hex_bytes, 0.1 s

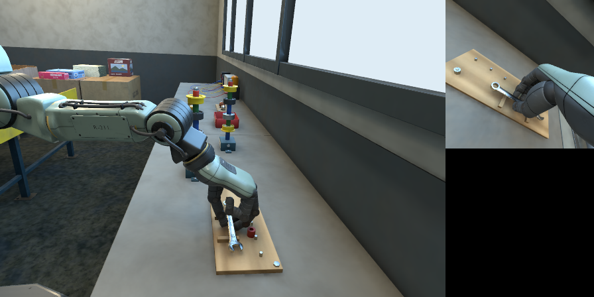R 33 361 517, 0 100 3, 100 -1 7, 9, tips 20 43 149, 31 70 150, 8 71 150, -13 49 72. Camera 394, 2 35 94, 100 -5 0

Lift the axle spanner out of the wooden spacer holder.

8527E873B80C7F07E4FFF8008008008008008008008008008008067ED
